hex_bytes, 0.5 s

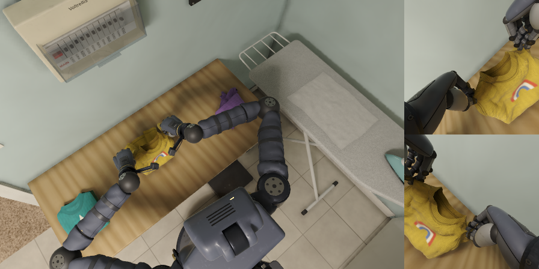R -149 1112 466, -15 98 11, -77 -19 61, 0, tips 15 40 124, 21 52 126, 2 49 126, -13 47 122, -28 49 109. L -298 1112 341, -8 98 17, 42 19 -89, 0, tips 13 -40 125, 22 -50 126, 5 -52 126, -13 -47 121, -28 -49 109. Base. Camera 1266, 0 92 38, 100 0 0

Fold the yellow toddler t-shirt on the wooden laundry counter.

80B7E67EF7FB7F67F3FFF80080080080080080080080080080080080080080080080581E7F0800800800FFF800800800800800800800800800800800800800800800800800800
